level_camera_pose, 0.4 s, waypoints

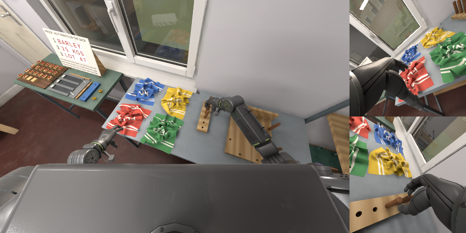R 217 624 385, 0 100 0, -44 0 90, 34, tips 13 16 105, 20 62 105, 5 62 106, -9 34 55, -18 33 50. L -297 595 192, 3 98 21, -13 21 -97, 81, tips 13 11 103, 20 -89 104, 5 -90 105, -8 -33 56, -18 -33 50. Base. Head 0 62. Camera 762, 0 88 47, 100 0 0
R554656346500600500456500590034t500500500i500500500m500500500r500500500l500500500 L426649298503598521487521403081t500500500i500500500m500500500r500500500l500500500 B500500500 E500500

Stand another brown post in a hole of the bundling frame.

R554666346500600501456500590033l501500499 L426649298503598521486521403081
